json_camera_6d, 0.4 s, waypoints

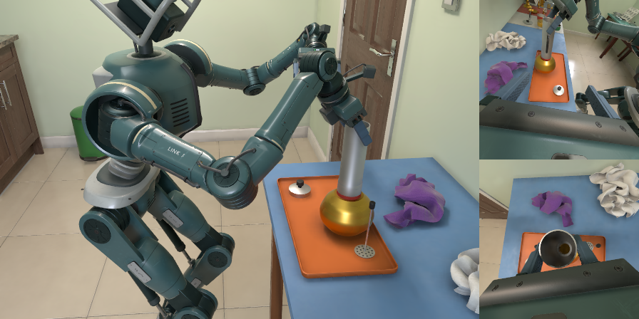R 276 -59 955, 55 63 55, 32 44 -84, 56. L 230 -235 1214, -8 82 -57, -100 -3 9, 110. Base. Camera 672, -2 -88 -47
{"right": {"position": [0.276, -0.059, 0.955], "rotation": [0.773, -0.633, -0.038, 0.321, 0.443, -0.837], "gripper": 0.056}, "left": {"position": [0.230, -0.235, 1.214], "rotation": [-0.052, -0.570, -0.820, -0.996, -0.034, 0.087], "gripper": 0.110}, "base": [0.000, 0.000, 0.000]}

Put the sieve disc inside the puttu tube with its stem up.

{"right": {"position": [0.276, -0.060, 0.954], "rotation": [0.775, -0.630, -0.040, 0.322, 0.449, -0.834], "gripper": 0.076}, "left": {"position": [0.230, -0.235, 1.214], "rotation": [-0.052, -0.570, -0.820, -0.996, -0.034, 0.088], "gripper": 0.110}, "base": [0.000, 0.000, 0.000]}
